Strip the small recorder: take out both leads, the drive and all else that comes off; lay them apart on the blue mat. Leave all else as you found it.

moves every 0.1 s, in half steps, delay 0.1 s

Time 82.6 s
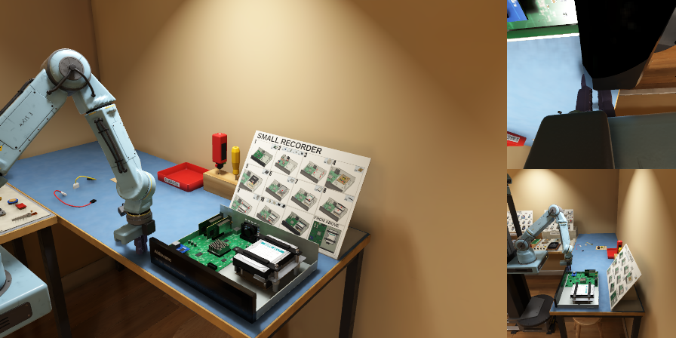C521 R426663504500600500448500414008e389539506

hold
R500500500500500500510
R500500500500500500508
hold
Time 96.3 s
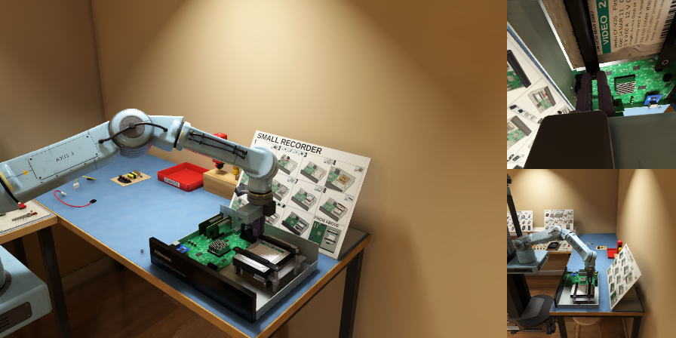C521 R509646502500600499437500423008e431572490

R500496500500472500500
R500488500501478499500
R496478501e494486506
R476470507500498500500
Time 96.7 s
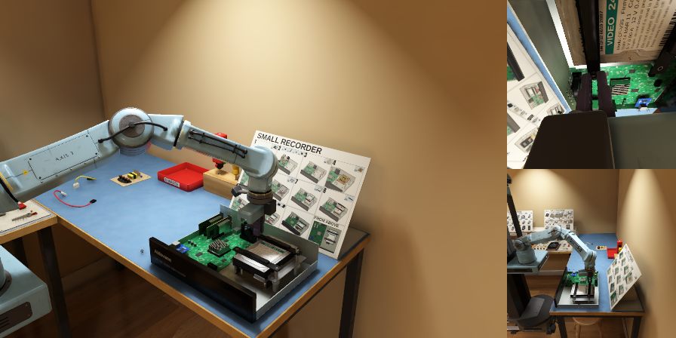C521 R509645502500600500447500415007e431571490

R450470512
R425480517
R405498520
R398512524
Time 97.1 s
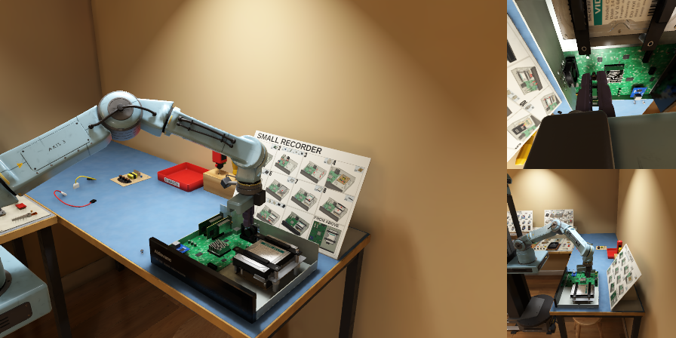C521 R499639504501600500448501414007e422560495

R396518523
R399522523
R398524524
R399526523e435474530
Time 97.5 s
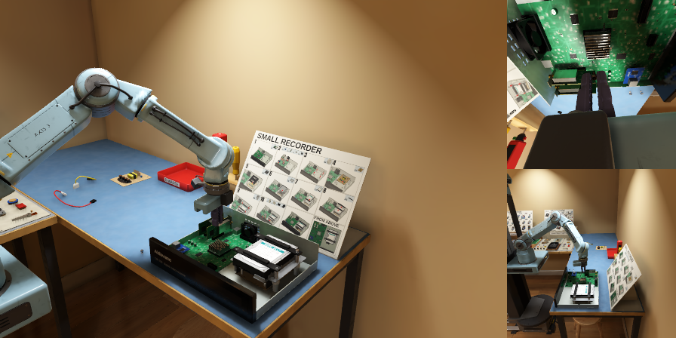C521 R477643509501600500448500415007e407549502

R398526521e435478527
R399528523e439480523
R401532521e445484521
R408540520e453494521
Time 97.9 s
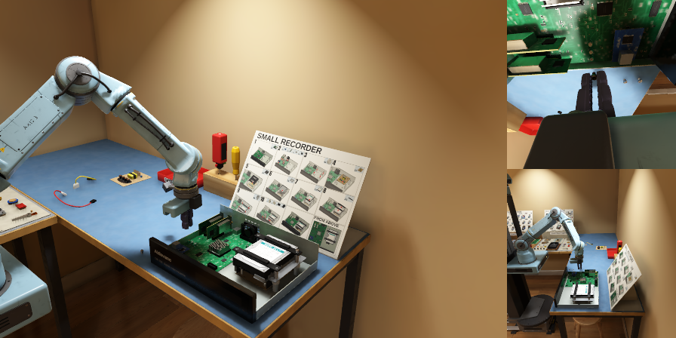C521 R452649514501600500448500415007e390543509

R419546517e464504521
R448546512e484514518
R474542505e503520514
R491534503501500501500e511518509
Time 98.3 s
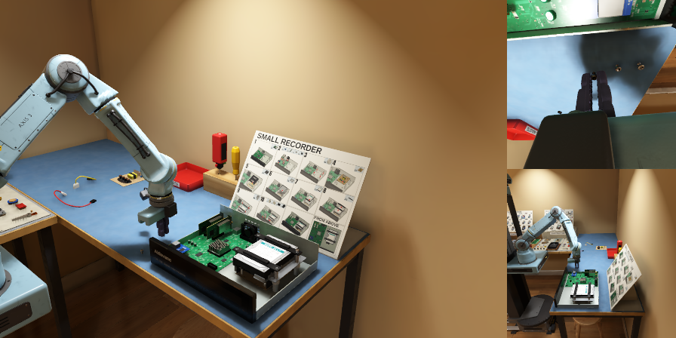C521 R438658517501600500448500415007e386544512

R497524500
R500512500
hold
hold
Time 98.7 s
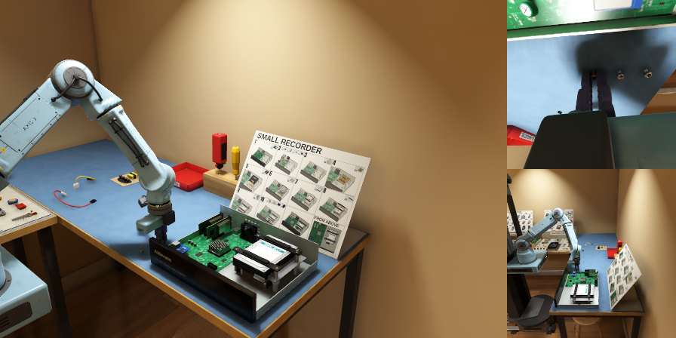C521 R437663517500600500448500415007e388547513

R500502500500500500510
R500502500500500500508
hold
hold
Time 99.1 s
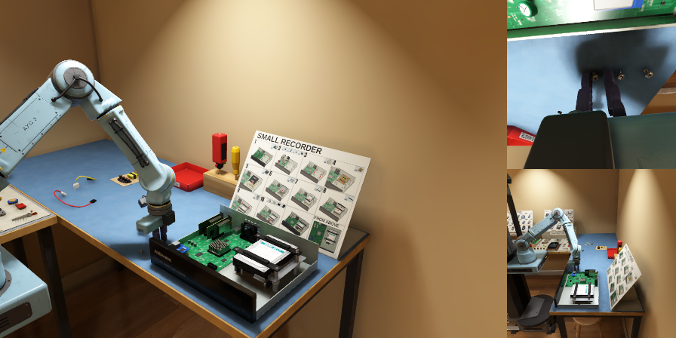C521 R437663517500600500448500415016e388547513

hold
hold
hold
R503484503
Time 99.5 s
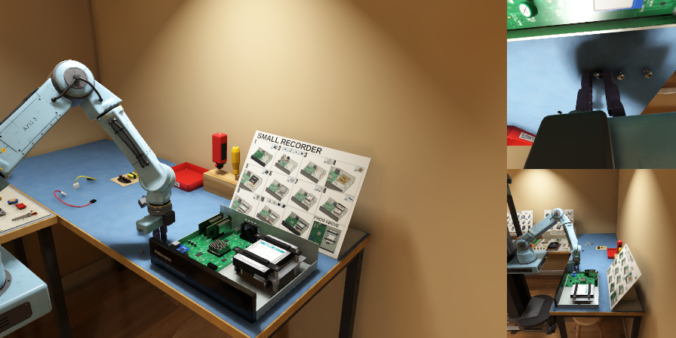C521 R437663517500600500448500415016e388547513

R510466502500498500500
R535452491499494499500
R563448478500490497500
R582454470499486496500
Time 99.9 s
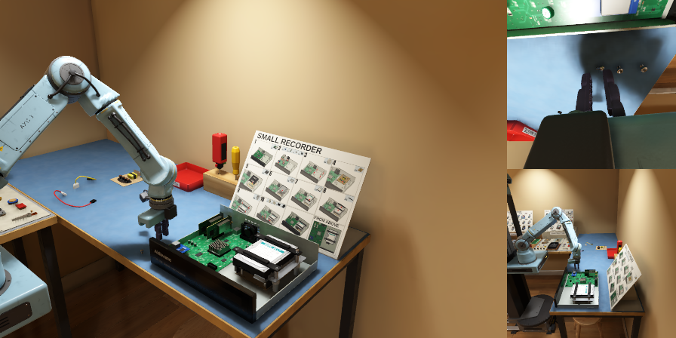C521 R442656516501600500451500413016e389543510

R590464466499484496500
R595474466499484496500
R599478462499484496500
R598480463499484496500
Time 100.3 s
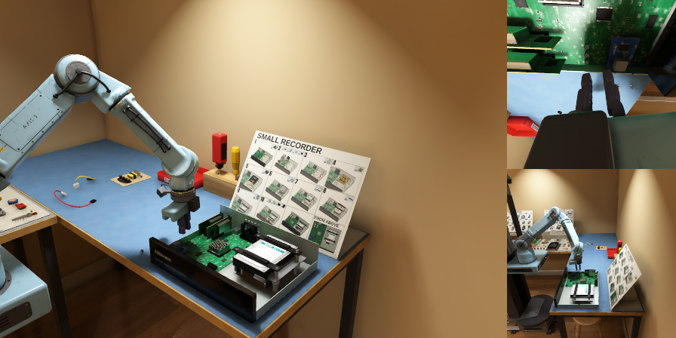C521 R459649510504600499460501408016e397543505

R598482463500484494500
R598482463499484493500
R597482464497484494500
R599480465499484496500e558534468
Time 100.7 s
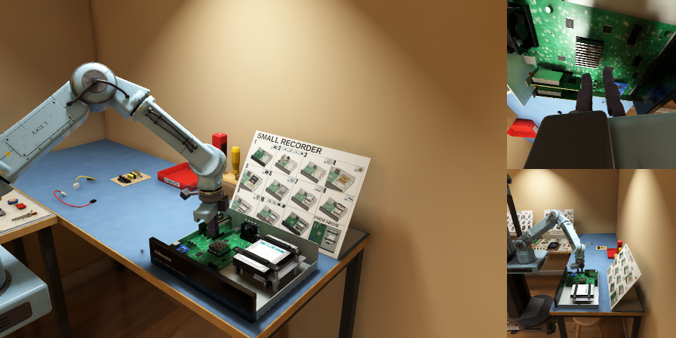C521 R481645502507600499471501404016e410547498

R598482463500484494500
R598482463500484494500
R597482464499484496500
R598482463497484494500
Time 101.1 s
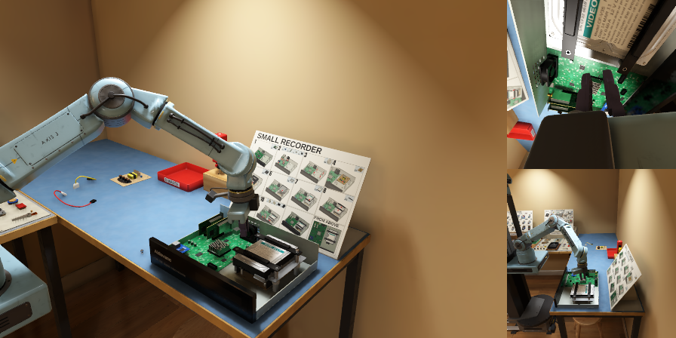C521 R505640493511599499485501401016e426557487

R595486466500484494500
R585490467500486494500
R575496471499488496500
R561502480500490497500
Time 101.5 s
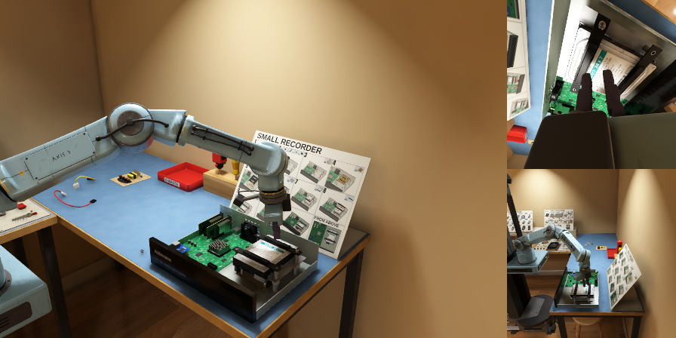C521 R524637486514599499496500400016e439571476

R548514484500492497500
R531518489
R514510497
R504504499501500499500
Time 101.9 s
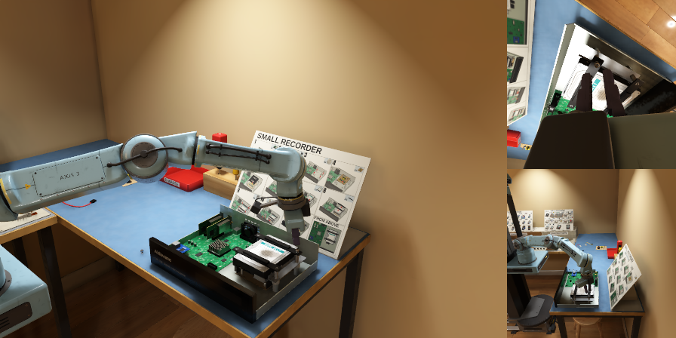C521 R532639483515599500501500400016e444582469

hold
hold
hold
hold
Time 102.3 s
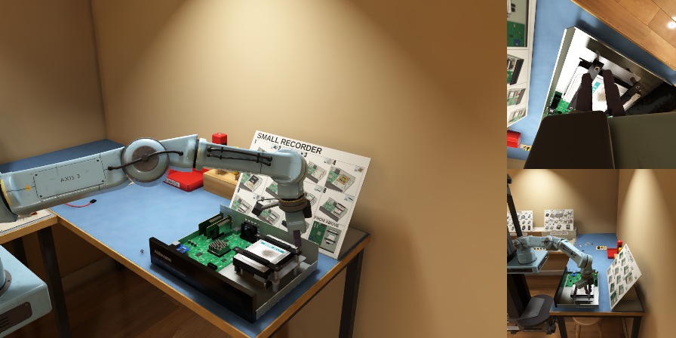C521 R533640483516599500501500400016e445582469

hold
R500514500500500497500
R500526500
R501528499
R501524496
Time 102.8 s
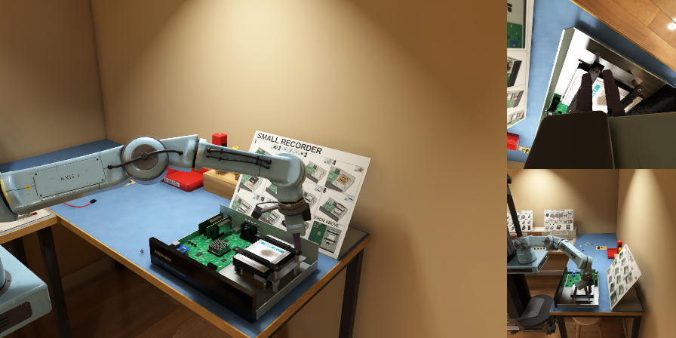C521 R533643483517599500501500400016e444582470

R500514497
R500504497
hold
R501500499499500499484
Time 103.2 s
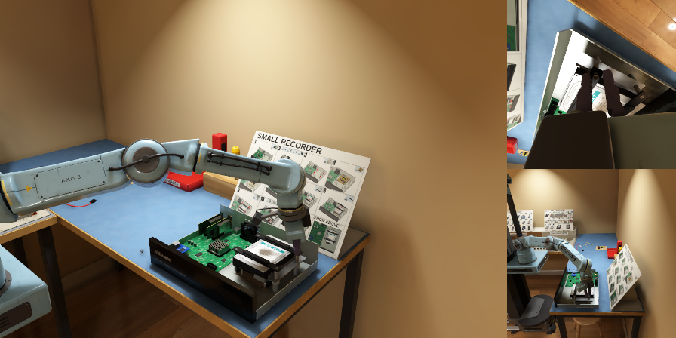C521 R533646482517599500501500400016e445583470

hold
R499500501500500500500
hold
hold
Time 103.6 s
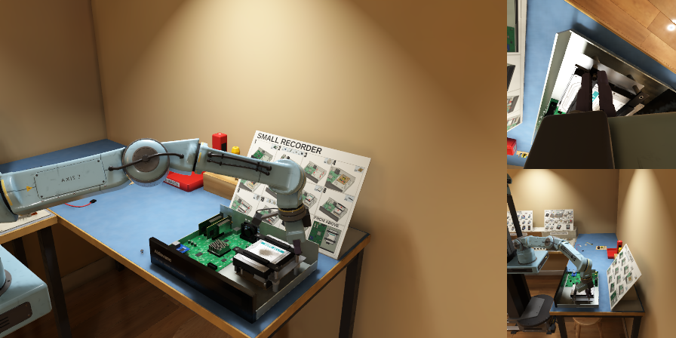C521 R533646482518598500501500400008e444583470

hold
hold
hold
R499500501500486500500
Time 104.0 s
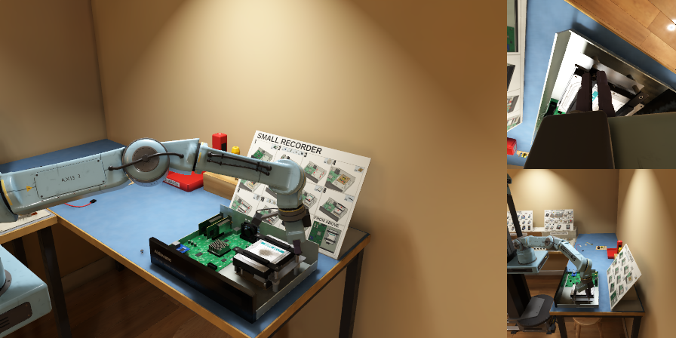C521 R533646482518598500501500400008e444583470

R499498501500474500500
R499488501500478500500
R497476503
R481464510501502501500
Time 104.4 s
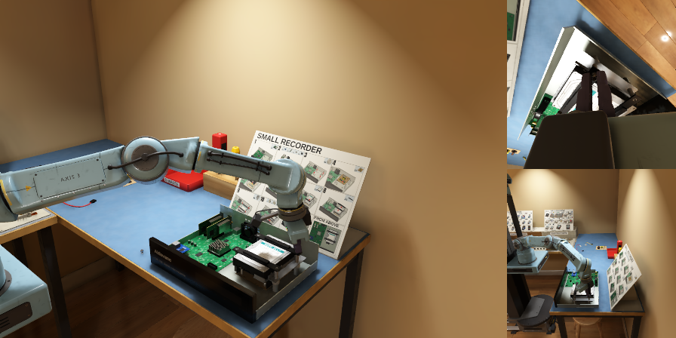C521 R533644482518598502515500401008e444581469

R463460516501508501500
R443470528500512500500
R427486534499516499500e440422564
R415500539500518500500
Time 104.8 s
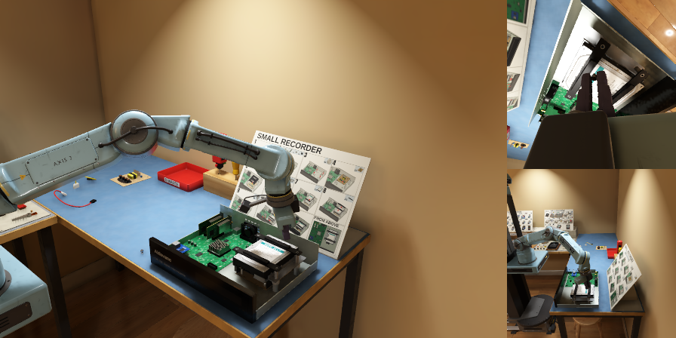C521 R522638487518598501506500400008e435564479

R408506543500520500500
R405512543499522501500
R403518547499522501500
R403518544499520501500
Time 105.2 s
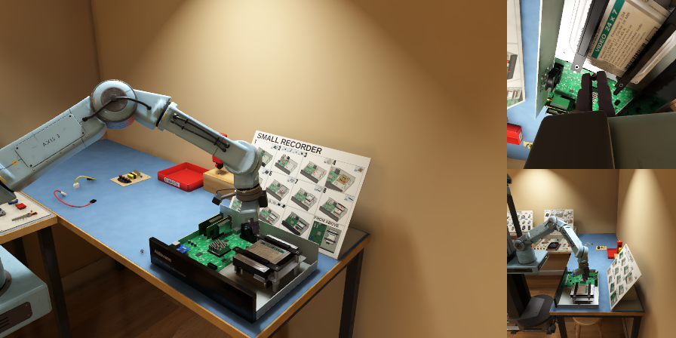C521 R504640495518598499492500400008e423554489

R405518543500520503500
R405516545501520501500
R403516547500520500500e426484553
R405516545500522500500
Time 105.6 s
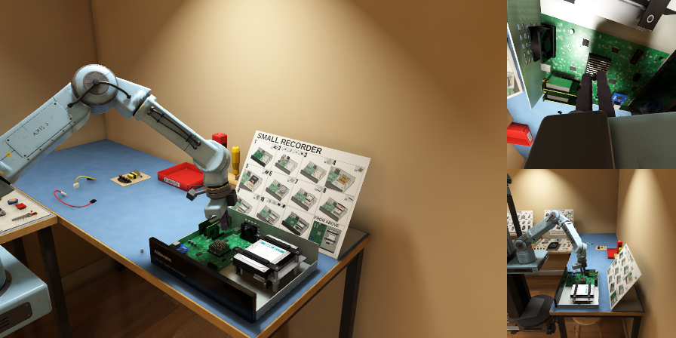C521 R483643505517598497477501403008e409548499

R403518544499522501500
R405518543499520501500
R403520547500520500500
R406526544500520500500
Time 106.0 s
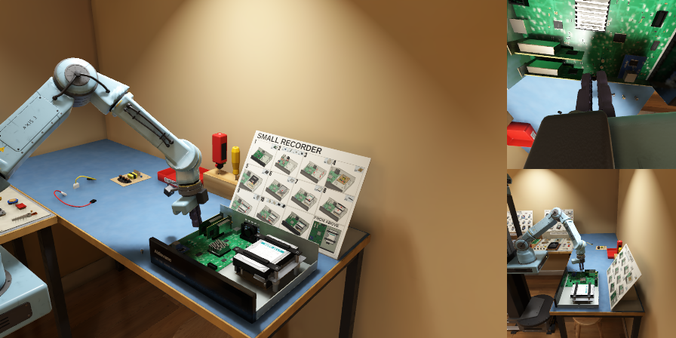C521 R460647516517598493460500408008e388545512

R409534541500520500500
R425542534500516500500
R449546525500510503500
R474544514500506503500
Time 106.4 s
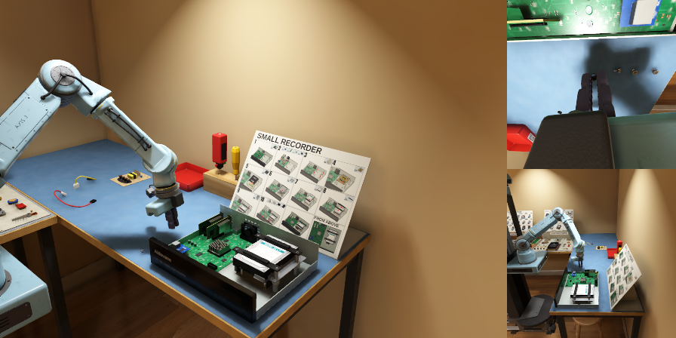C521 R445655523516598491450500413007e378548518

R490534504
R497526500
R501524499
R500518500
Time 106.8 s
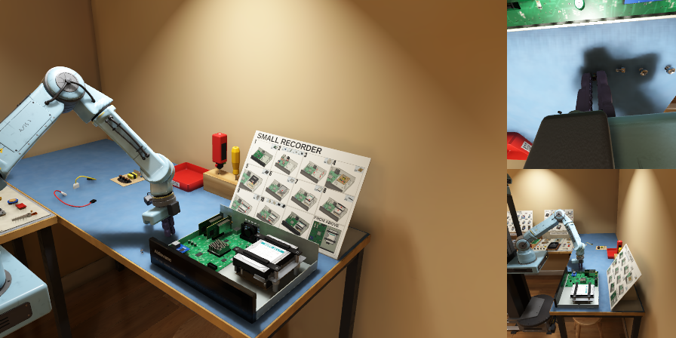C521 R443662524515598491449500414008e379553521

R500508500
hold
hold
R500500500
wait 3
R500500500500500500510
R500500500500500500508
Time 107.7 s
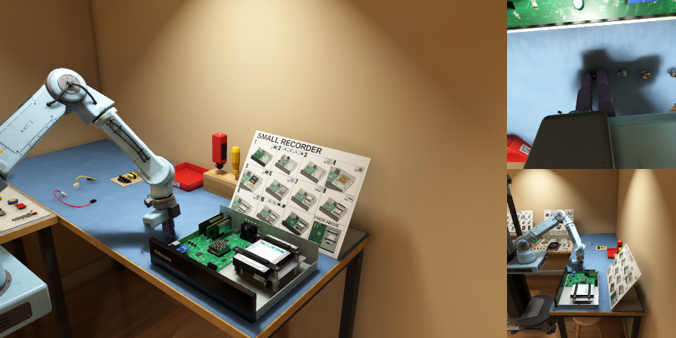C521 R443663524515598491449500414008e379554521

hold
hold
hold
hold
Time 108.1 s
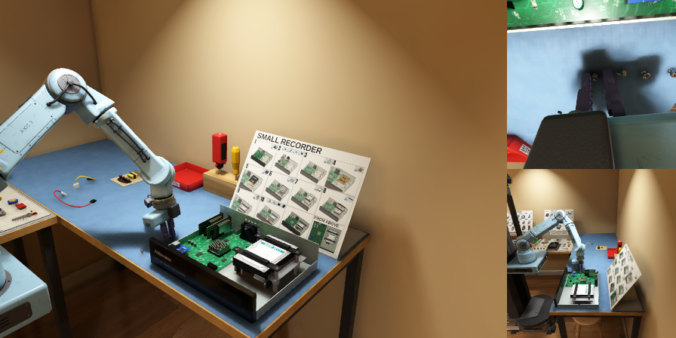C521 R443663524515598491449500414016e379554521

R504484501
R510466499500500500508
R530450482501502501500
R554446461503504503500
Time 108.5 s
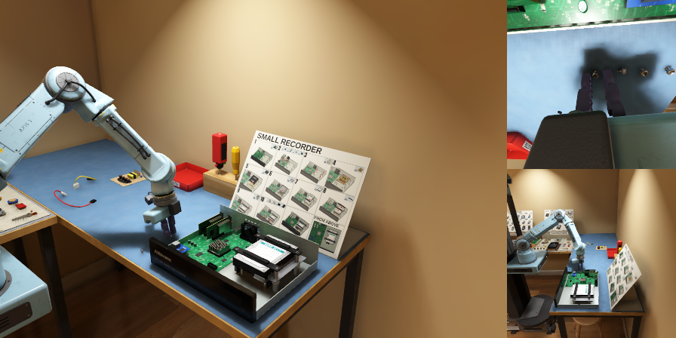C521 R444658523515599491449500414018e379550519

R573452446504506504500
R581462440504506504500
R586470436503504506500
R586476436503504506500
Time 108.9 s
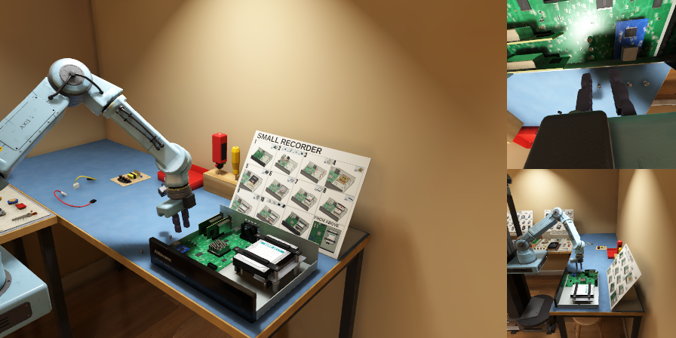C521 R458649513512599493445501416024e389546512

R584476437504506504500
R586476436504506504500
R586478436503506506500
R586478436503506506500
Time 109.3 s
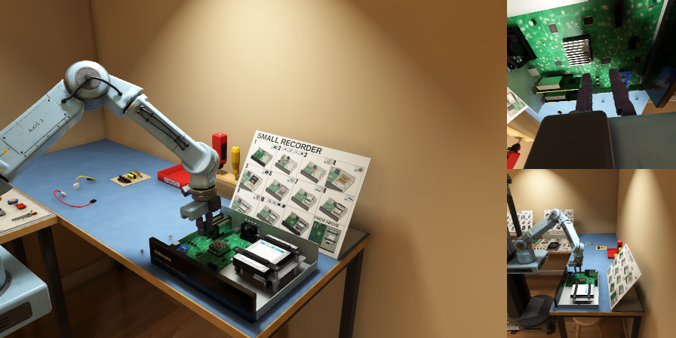C521 R476644500508600495442500418024e405547502

R586480436504506504500e568526453
R586480436504506504500e569530450
R584486437504504504500e570538446
R580492442504504504500
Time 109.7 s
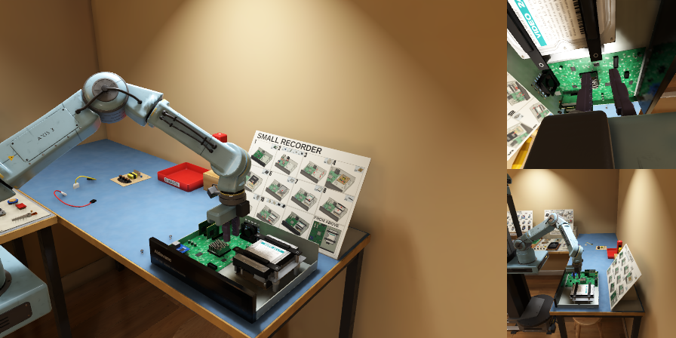C521 R497639484503600498438500421024e424554488

R560506456503504503500
R536516474
R514514489501502501500
hold
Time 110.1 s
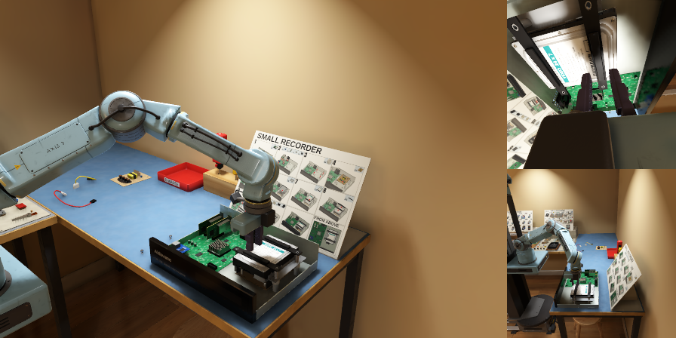C521 R508640476500600499437500423024e432561481

hold
hold
hold
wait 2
R500512497500498500500
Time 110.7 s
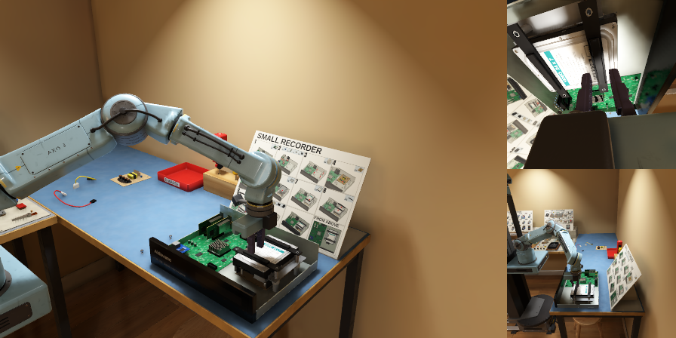C521 R508641476500600500436500423024e432561481

R499524496
R497528494
R496522496
R497510497
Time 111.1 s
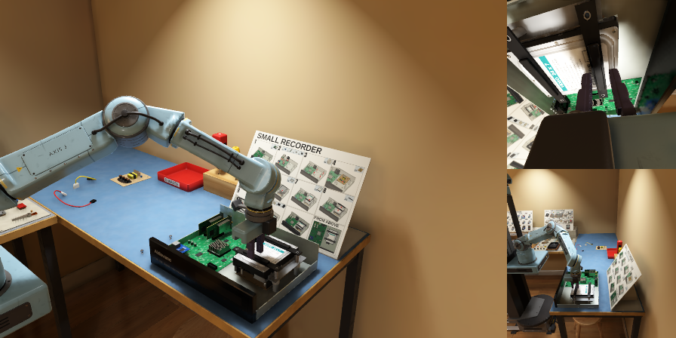C521 R508645475500600500437500422024e433563481

R499502499501500499500
R500500497
hold
hold
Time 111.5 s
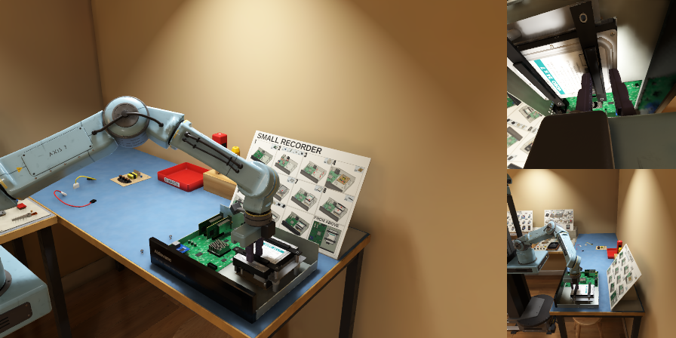C521 R507646474500600501437501422024e433562481

R500500500500500500476
hold
hold
hold
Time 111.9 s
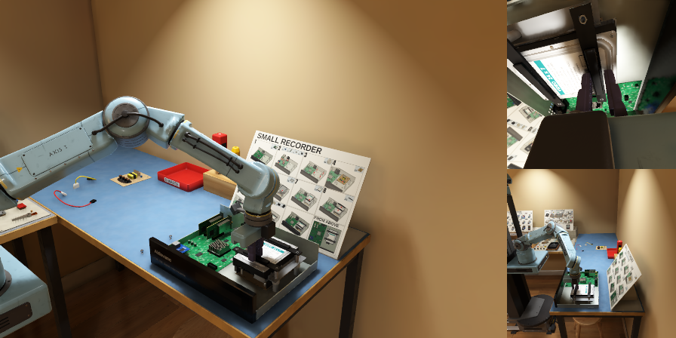C521 R508646474500600501437501422012e433562481

hold
hold
hold
hold
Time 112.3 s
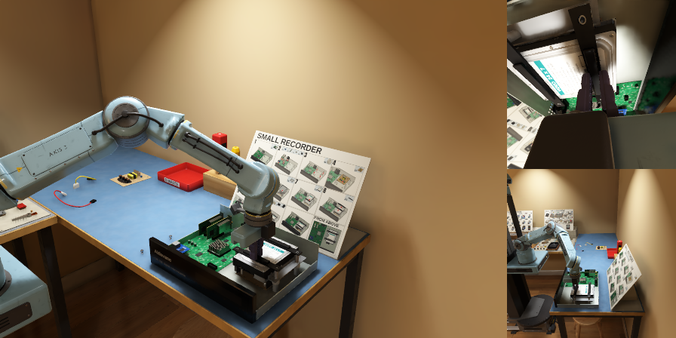C521 R507646474500600500437501422011e433562481

R494478508
R484458518
R463456545
R445474570
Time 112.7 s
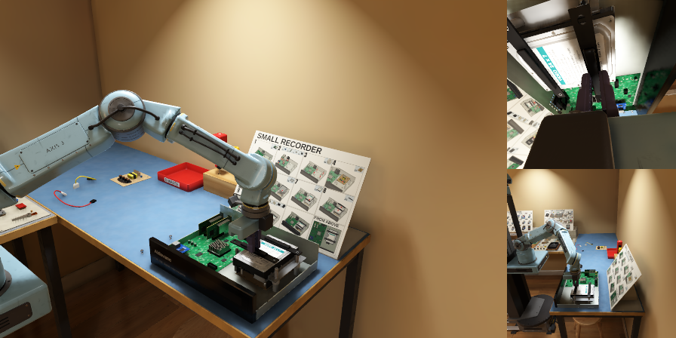C521 R504640479501600501437501422010e428557484

R434490584
R431502584
R432508583
R432510585e443492556
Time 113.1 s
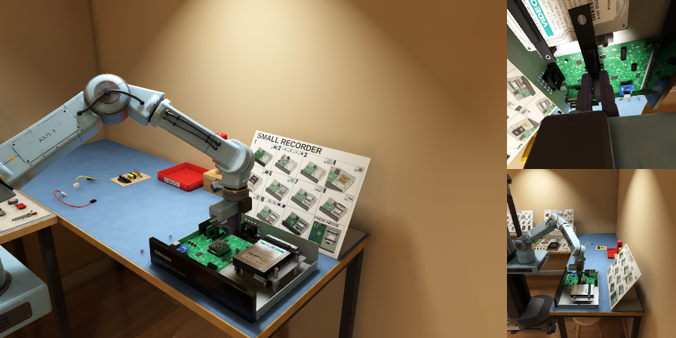C521 R491639494501600500437501422010e419552492

R432510585
R431512584
R431512584
R431512584
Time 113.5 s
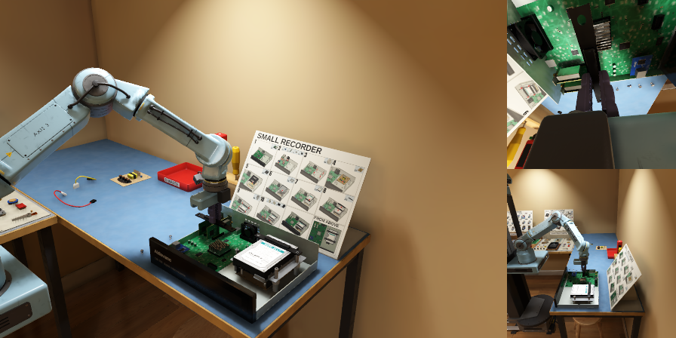C521 R474642515501600500437501422010e404550506

R434512584
R432512583
R432512583
R432510583
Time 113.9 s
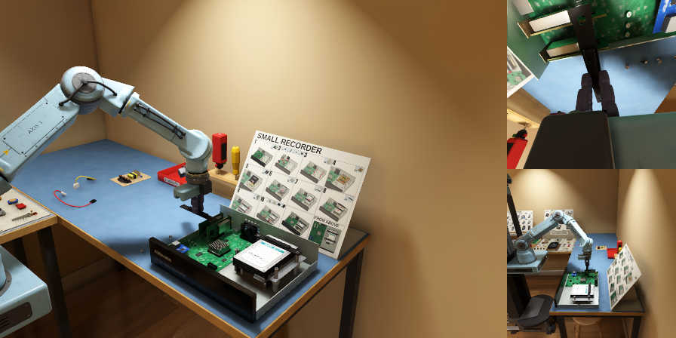C521 R462644531501600500437501422010e395551512

R432512585
R431518584e447524538
R435524580e451530536
R440530576e457534533
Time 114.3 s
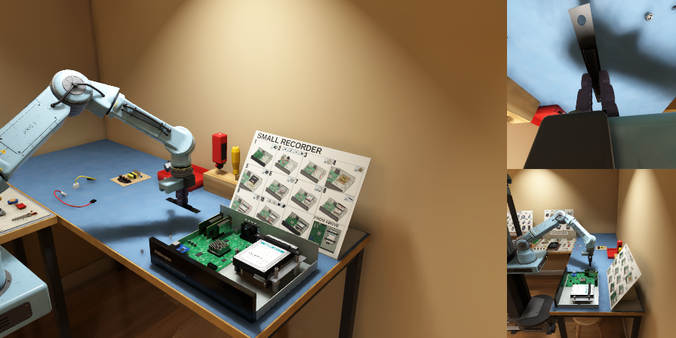C521 R447647549501600500437500422010e383554520

R454540559
R471544536
R487538515
R496530504
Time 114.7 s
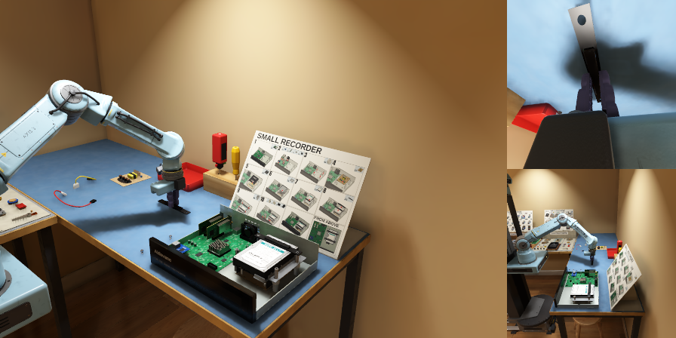C521 R438656560501600500437500422010e377562526

R500526500
R501526499
R500526500
R500522500
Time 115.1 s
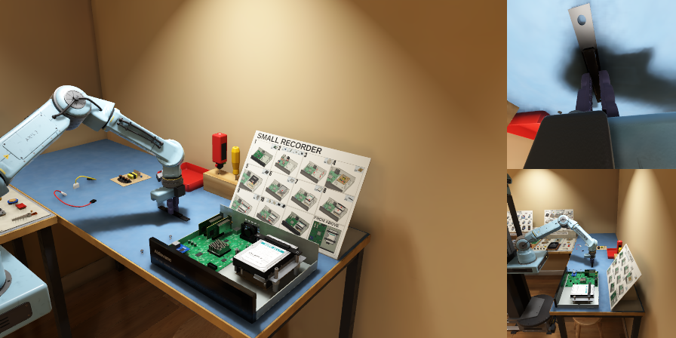C521 R438662560501600500437501422010e378567528

R500514500
hold
hold
R500500500
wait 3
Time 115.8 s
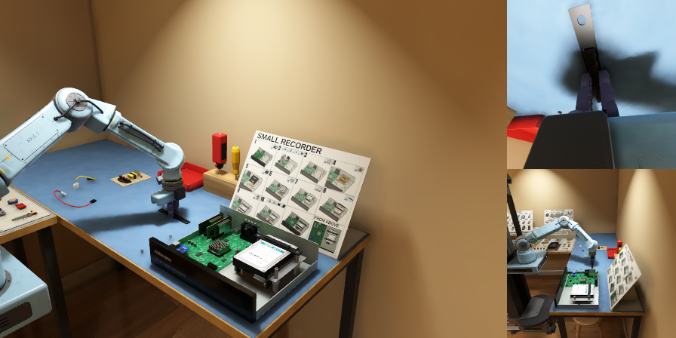C521 R438664560501600500437501422010e378567528

R500500500500500500510
R500500500500500500509
hold
hold
hold
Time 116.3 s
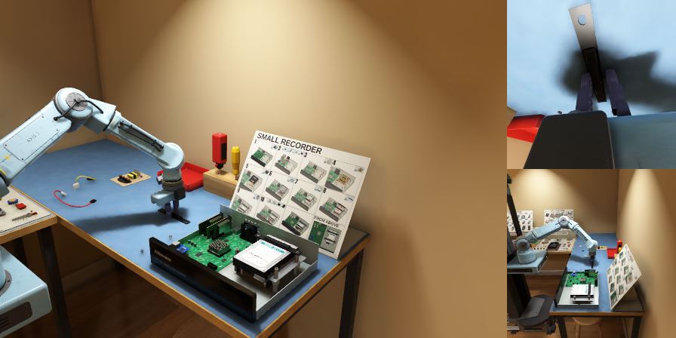C521 R438664560501600500437501422020e378567528

hold
R501482501
R510464499500500500504
R530448479
R554444458
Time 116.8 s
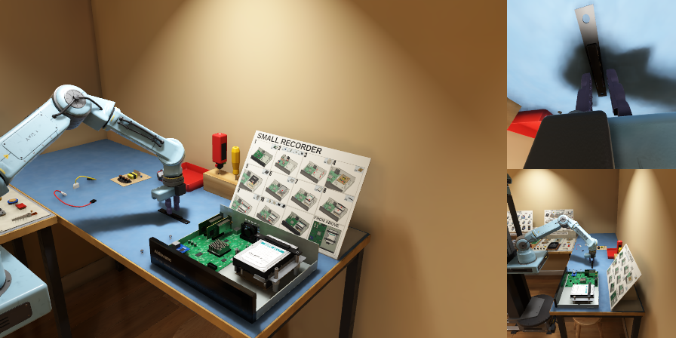C521 R441657559501600500437501422024e379563526

R571452442
R580466436
R584476432
R584478432
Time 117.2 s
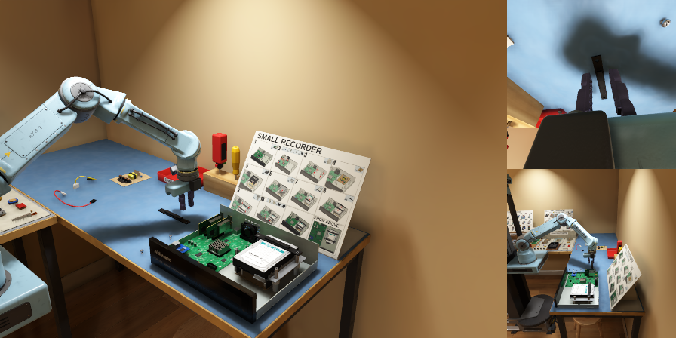C521 R455649547500600500437501422024e387559521

R584482432
R589482430
R589482430
R586482430e561514463
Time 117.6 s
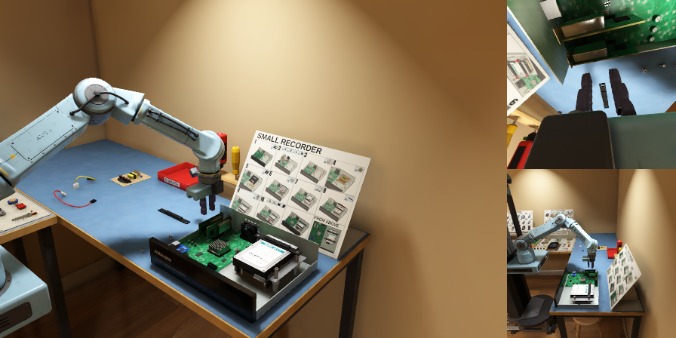C521 R474645532500600500437501422024e401558513

R584484432
R584482432
R586482430
R587482429
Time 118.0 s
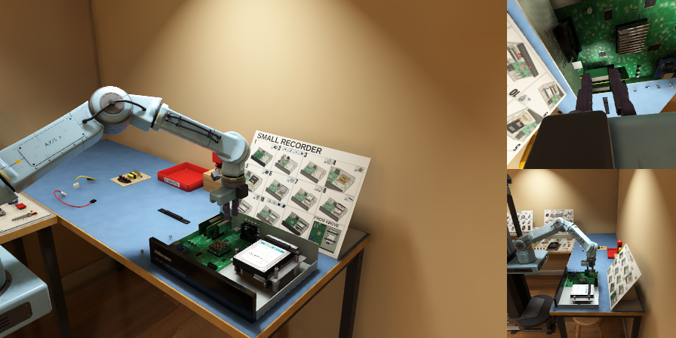C521 R492641517500600500437500422024e415561503

R586484430
R584486432
R579492437
R571498444
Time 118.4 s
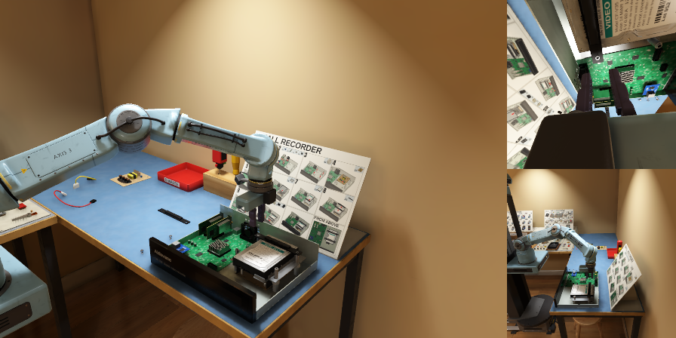C521 R511638502500600500437500422024e430569490

R559506454
R541516465
R521516482
R509508494
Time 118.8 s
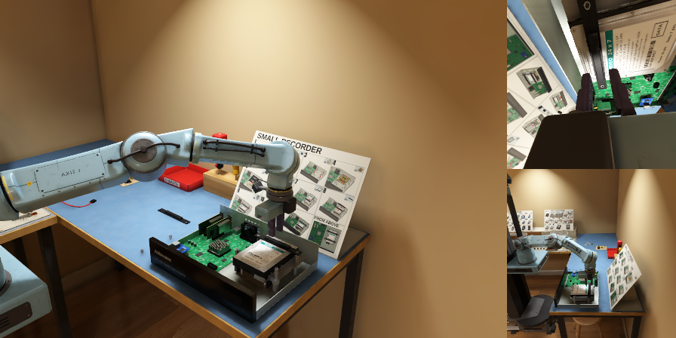C521 R522640493500600500437500422024e441582477

R501502499
hold
hold
hold
hold
